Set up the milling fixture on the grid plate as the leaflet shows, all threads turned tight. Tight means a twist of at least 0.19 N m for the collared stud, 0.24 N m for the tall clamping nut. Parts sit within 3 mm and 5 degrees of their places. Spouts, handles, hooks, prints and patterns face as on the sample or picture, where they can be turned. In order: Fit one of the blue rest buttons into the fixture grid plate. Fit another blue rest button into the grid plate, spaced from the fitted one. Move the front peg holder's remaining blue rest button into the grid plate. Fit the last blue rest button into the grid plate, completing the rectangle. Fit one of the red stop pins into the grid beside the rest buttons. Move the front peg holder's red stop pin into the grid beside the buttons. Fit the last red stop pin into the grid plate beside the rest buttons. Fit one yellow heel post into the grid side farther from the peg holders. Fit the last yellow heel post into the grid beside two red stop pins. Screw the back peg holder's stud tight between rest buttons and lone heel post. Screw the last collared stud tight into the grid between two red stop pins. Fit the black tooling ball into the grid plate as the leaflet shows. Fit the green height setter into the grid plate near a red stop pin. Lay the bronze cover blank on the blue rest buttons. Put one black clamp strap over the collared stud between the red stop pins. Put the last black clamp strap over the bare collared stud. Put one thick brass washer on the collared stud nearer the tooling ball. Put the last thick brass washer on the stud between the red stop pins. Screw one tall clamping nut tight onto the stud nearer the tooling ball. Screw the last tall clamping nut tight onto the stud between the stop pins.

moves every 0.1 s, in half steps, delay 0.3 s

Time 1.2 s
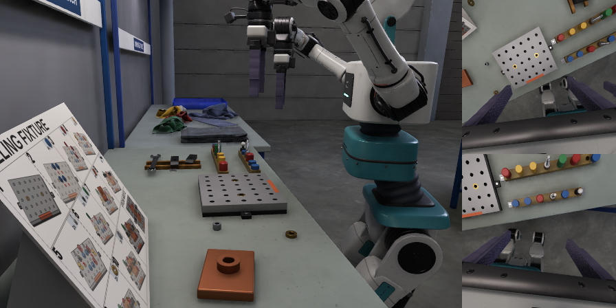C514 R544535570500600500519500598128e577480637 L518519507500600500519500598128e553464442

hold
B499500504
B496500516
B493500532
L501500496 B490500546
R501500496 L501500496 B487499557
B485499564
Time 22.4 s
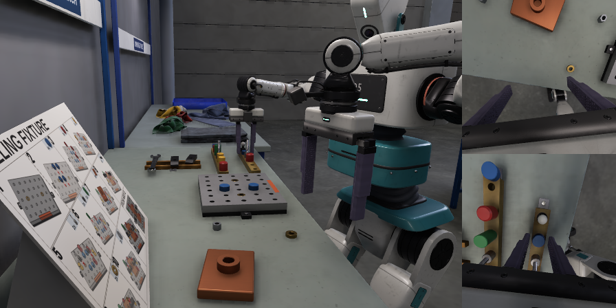C514 R515585598500600500599500513042e573528645 L547562410500600500457500590128e619486391

R500500500500500500460
R500500500500500500460
hold
hold
R500500500500500500472
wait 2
R500490500
R500474500
R499450496
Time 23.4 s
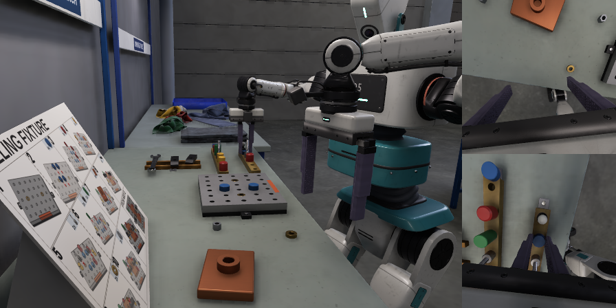C514 R515585598500600500599500513027e573528645 L547562410500600500457500590128e619486391

R498424493e472476497
R495412477
R492416455
R486430430
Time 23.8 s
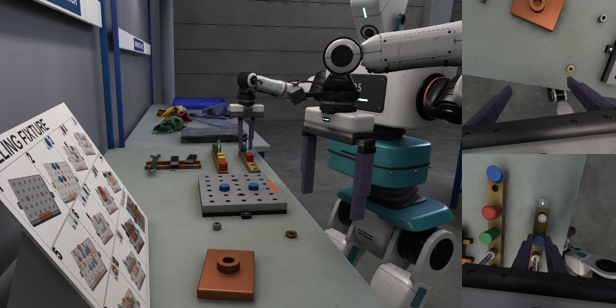C514 R515579597500600500599500513027e571528645 L547562410500600500457500590128e619486391

R481446407
R477464393
R476482386
R476496384
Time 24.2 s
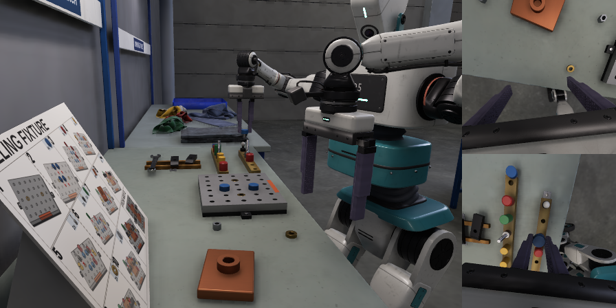C514 R514561588500600500599500513027e557520643 L547562410500600500457500590128e619486391

R476504384
R476512384e420466418
R474518383e429468412
R474522385
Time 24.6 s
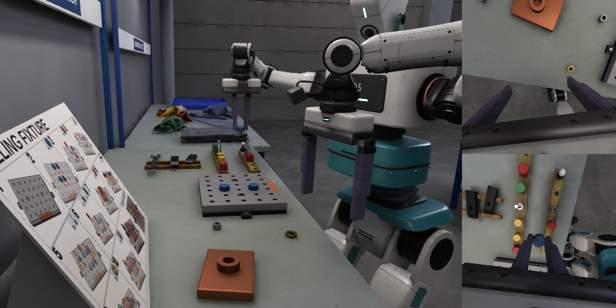C514 R508556563500600501599500513027e534510630 L547562410500600500457500590128e619486391

R476528386
R475532388
R475534388
R475538394
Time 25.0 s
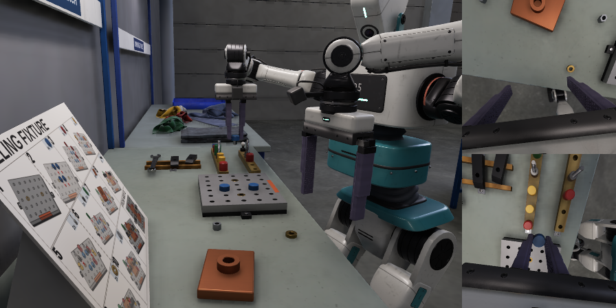C514 R503559537500600501599499513027e517504610 L547562410500600500457500590128e619486391

R476540403e478506410
R479540419e486508423
R483538437e492512444
R488536462
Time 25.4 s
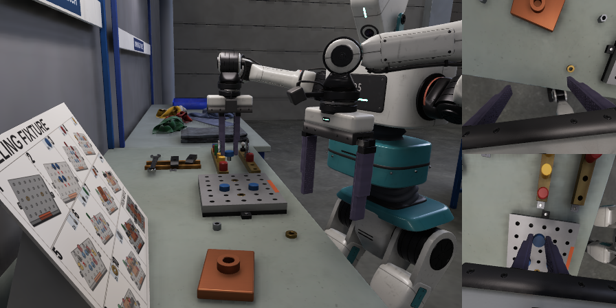C514 R499566513501600501599499513027e508504587 L547562410500600500457500590128e619486391

R491530484
R495520496
R498508499
R499502502
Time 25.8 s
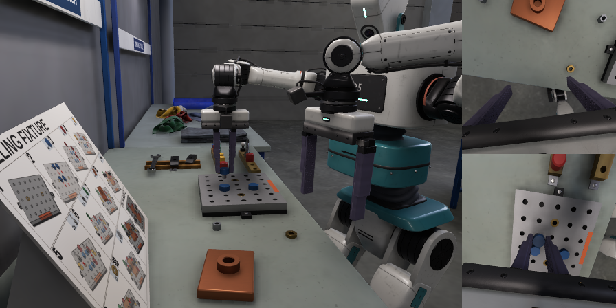C514 R496575498500600500599500513027e505507573 L547562410500600500457500590128e619486391

hold
hold
hold
R499502502
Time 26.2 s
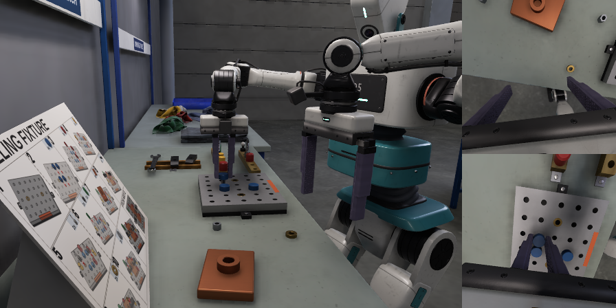C514 R495578498500600500599500513027e505508572 L547562410500600500457500590128e619486391

R499508502
R500514500
R500516500
R500518500
R500520500
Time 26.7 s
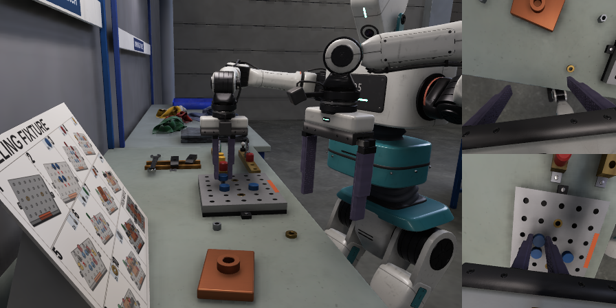C514 R495579498500600500599500513027e505508573 L547562410500600500457500590128e619486391

R500524500
R500522500
R500508500
R500502500
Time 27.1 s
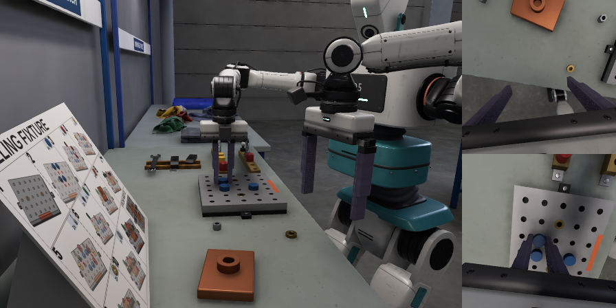C514 R495582498500600500599500513027e505510572 L547562410500600500457500590128e619486391

hold
R500500500
hold
hold
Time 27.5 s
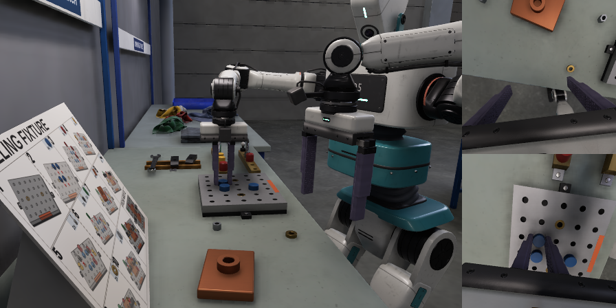C514 R495583498500600500599500513027e505511572 L547562410500600500457500590128e619486391

R500500500500500500511
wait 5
R499482502
R499464508500500500504
R499452529
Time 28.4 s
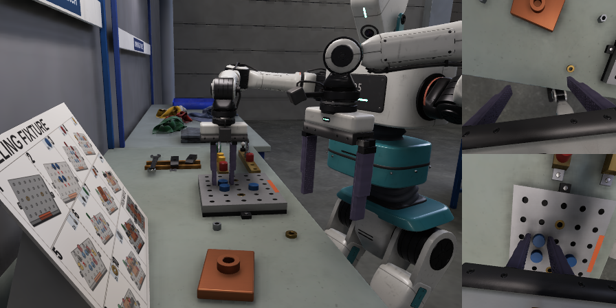C514 R495583498500600500599500513038e505511572 L547562410500600500457500590128e619486391

R496450556
R494454585
R493460606
R490468615
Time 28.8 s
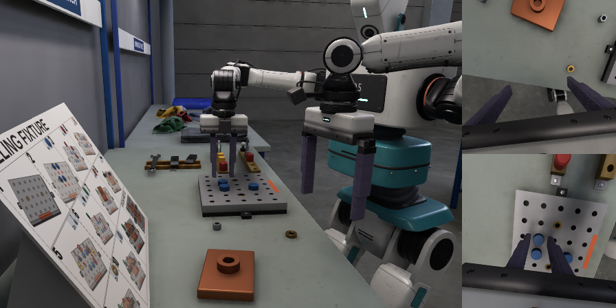C514 R495576501500600500599501513040e505508575 L547562410500600500457500590128e619486391

R491476619
R490482621e546500594
R490486621
R491490619503500499500
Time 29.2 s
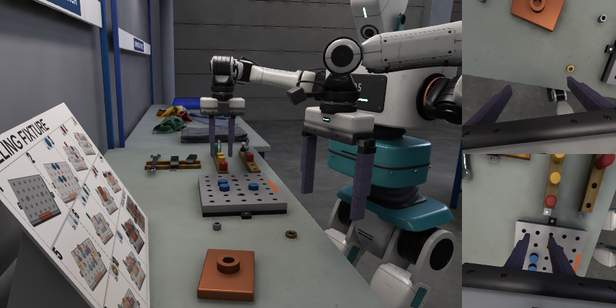C514 R493567522499600499599501513042e510506596 L547562410500600500457500590128e619486391

R491494619
R490498621
R490500621
R490504621
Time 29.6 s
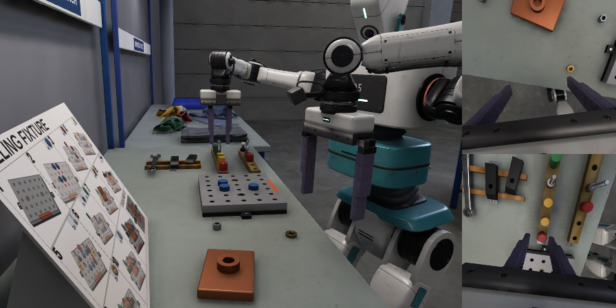C514 R491564549500600499599501513042e522508617 L547562410500600500457500590128e619486391

R490508621
R491510619
R491516619
R491524619
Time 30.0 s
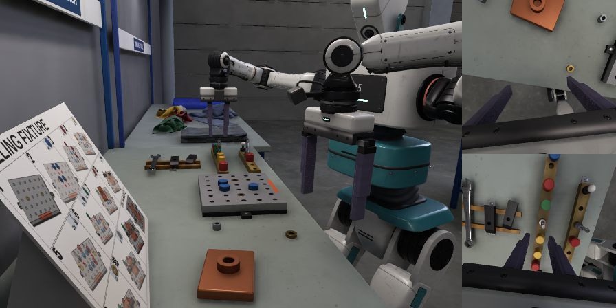C514 R489564576500600499599500513042e537513632 L547562410500600500457500590128e619486391

R490530615
R490540602
R493548588e528514510 Le500498500
R496554562
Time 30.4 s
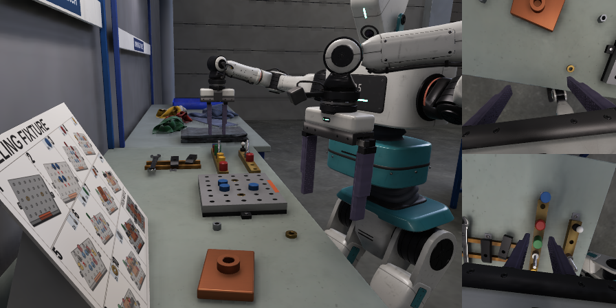C514 R487567603500600499599500513042e550518640 L547562410500600500457500590128e619486391

R497554535
R499544515
R499530504
R500516500
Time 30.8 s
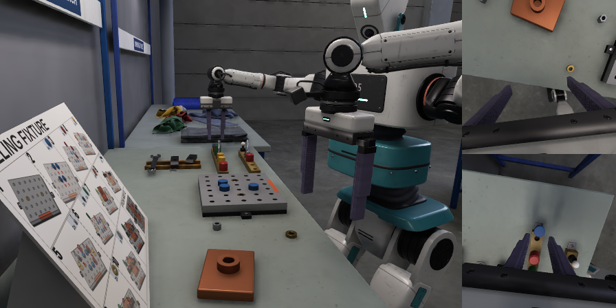C514 R485578623500600499599500513042e557520643 L547562410500600500457500590128e619486391

hold
hold
hold
R498500499500500500493
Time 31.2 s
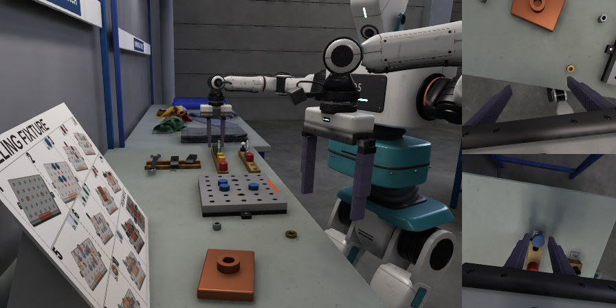C514 R485585625500600500599500513042e558520643 L547562410500600500457500590128e619486391

R496500499500500500460
R496500499500500500460
R498500499500500500460
hold
hold
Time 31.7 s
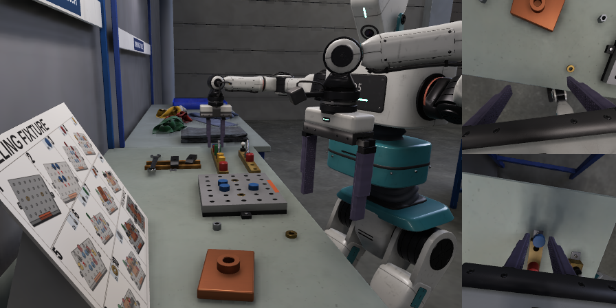C514 R485585624500600500599500513042e558520643 L547562410500600500457500590128e619486391

R500500500500500500470
R500496500
R500480500
R501460498
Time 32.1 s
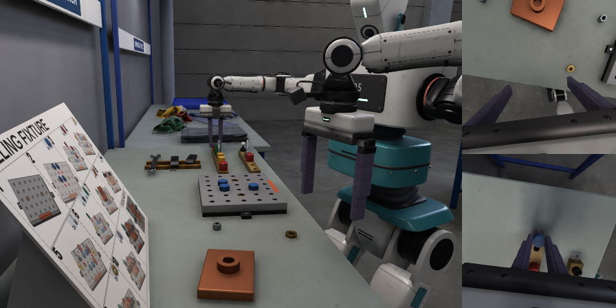C514 R485585624500600500599500513027e557520643 L547562410500600500457500590128e619486391

R504436489
R506416477
R512416451
R518428424
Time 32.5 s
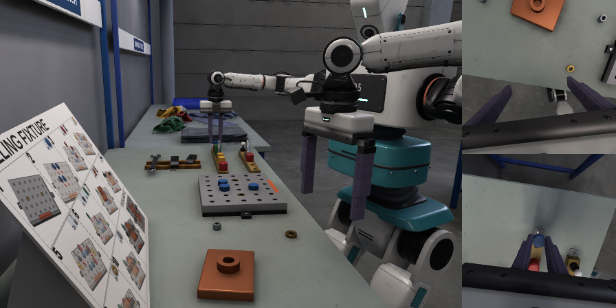C514 R485579624500600500599500513027e557520643 L547562410500600500457500590128e619486391

R524446400
R528464387
R529480383
R530490381
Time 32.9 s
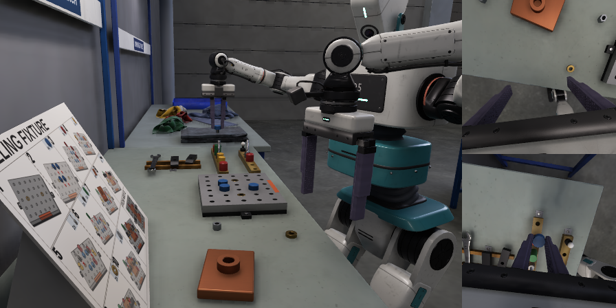C514 R489560608499600501599501513027e552518641 L547562410500600500457500590128e619486391

R529498377
R529504377
R529510377e443474457
R529514379
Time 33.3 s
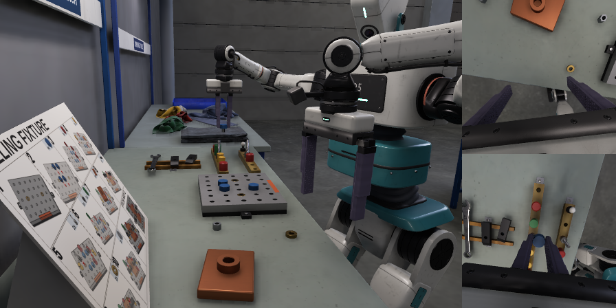C514 R494557585499600501599501513027e545515637 L547562410500600500457500590128e619486391

R529516379
R531522379
R529524379
R529526379e440478410
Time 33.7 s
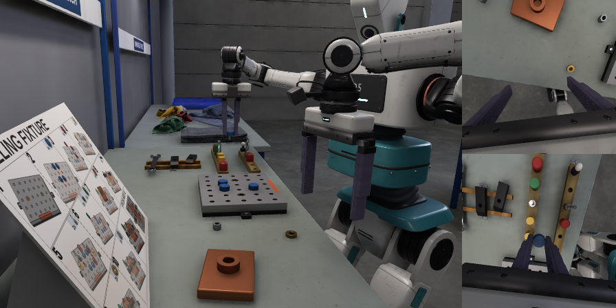C514 R501559558500600501599500513027e531510627 L547562410500600500457500590128e619486391

R529530379
R527532383
R526536388
R522536398
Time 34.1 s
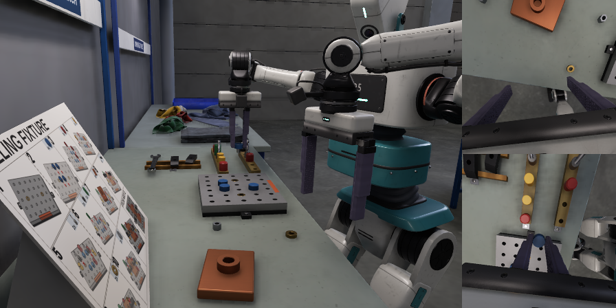C514 R508565532500600501599500513027e516505608 L547562410500600500457500590128e619486391

R518534415
R514530433
R510528457
R503524478
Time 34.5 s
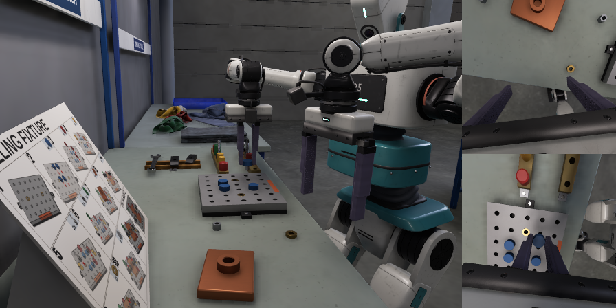C514 R514572509500600501599500513027e507505585 L547562410500600500457500590128e619486391

hold
hold
R500500500
hold
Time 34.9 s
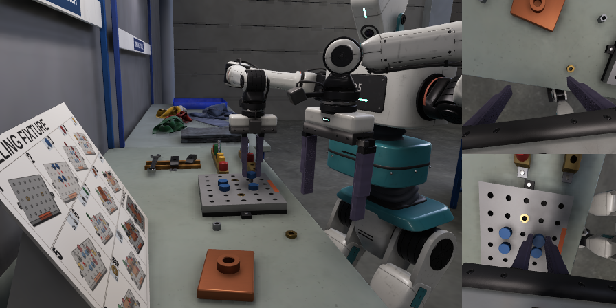C514 R516578500500600500599500513027e505508575 L547562410500600500457500590128e619486391

hold
R500504500
R500508500
R502512501
R502516501
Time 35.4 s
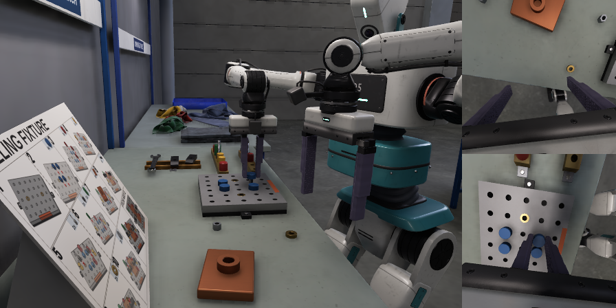C514 R515578500500600500599500513027e505508575 L547562410500600500457500590128e619486391

R500520500e499504502
R500522500e499504502
R500524500
R502524501
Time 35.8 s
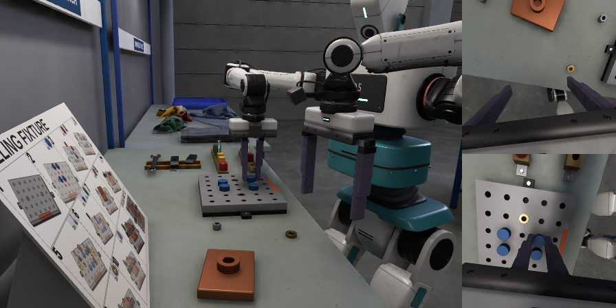C514 R516581500500600500599500513027e505509575 L547562410500600500457500590128e619486391

R502510501
R502504501
hold
R502502501
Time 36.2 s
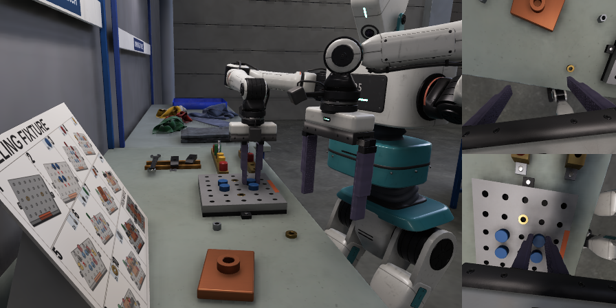C514 R515583500500600500599500513027e505510575 L547562411500600500457500590128e619486391

hold
hold
R502502501500500500511
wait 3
R500502500
hold
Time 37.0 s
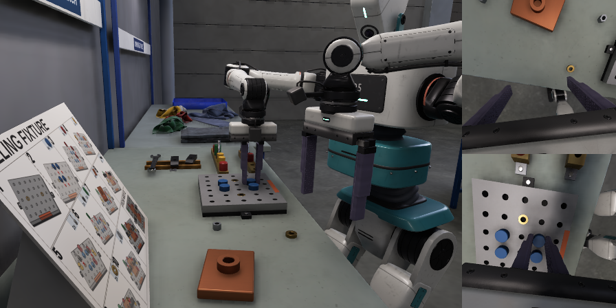C514 R515583500500600500599500513027e505510575 L547562410500600500457500590128e619486391

hold
hold
R500484500
R499468502
R494462511
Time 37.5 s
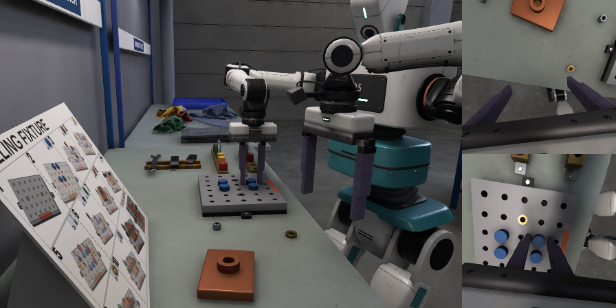C514 R516583501500600500599500513038e505510575 L547562410500600500457500590128e619486391

R487464527500500500506
R474470550
R462478574
R454486590
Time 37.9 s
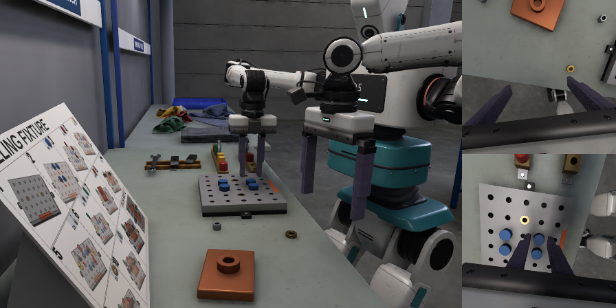C514 R515577502500600500599500513038e505507576 L547562410500600500457500590128e619486391

R452492598
R452498596e534502586
R455506588
R463512576
